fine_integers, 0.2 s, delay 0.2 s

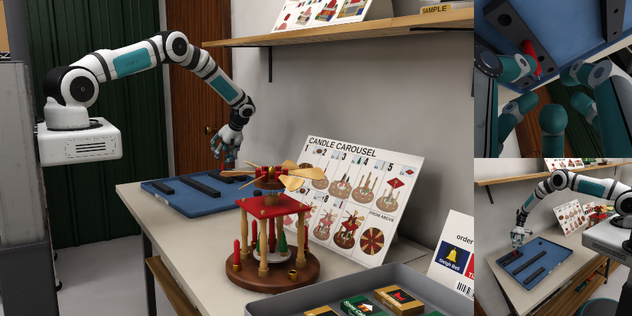R 647 390 124, -18 53 -83, -23 80 56, 43, tips 0 -39 147, 23 -7 146, 17 23 147, 13 -17 93, -23 -8 147. Base. Camera -14 -1262 506, 39 89 -22, 91 -41 -2
64731,38961,12392,4196,-28721,-8752,4295,0,-3888,14680,2334,-714,14644,1653,2288,14671,1255,-1722,9315,-2329,-772,14663,0,0,0

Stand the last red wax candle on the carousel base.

65720,40928,9945,5000,-28433,-9255,4309,0,-3893,14702,2278,-722,14605,1644,2305,14698,1191,-1742,9355,-2340,-744,14602,-1,11,-2
